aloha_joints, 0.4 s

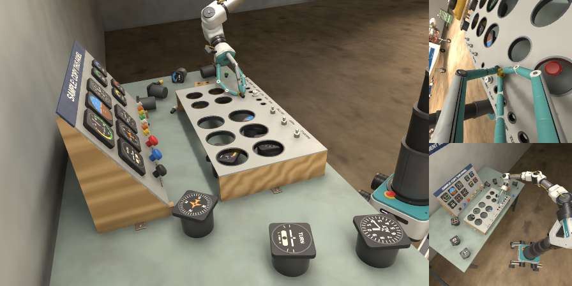R joints 52 67 -74 52 147 -73 72, 520 -487 900, 28 75 -60, -21 -56 -80, 13, tips 0 -13 198, 11 6 199, -11 6 199. Torso joints 485. Base. Camera 1305 325 1392, -53 -66 -53, -75 66 -8
[0.915, 1.167, -1.290, 0.906, 2.560, -1.282, 1.259, 0.07, 0.000, -0.013, 0.198, 0.011, 0.006, 0.199, -0.011, 0.006, 0.199, 0.485, 0.000, 0.000, 0.000]

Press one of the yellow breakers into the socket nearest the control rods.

[0.936, 1.239, -1.290, 1.028, 2.527, -1.243, 1.247, 0.00, 0.000, 0.003, 0.193, -0.007, -0.005, 0.190, 0.009, -0.005, 0.190, 0.485, 0.000, 0.000, 0.000]
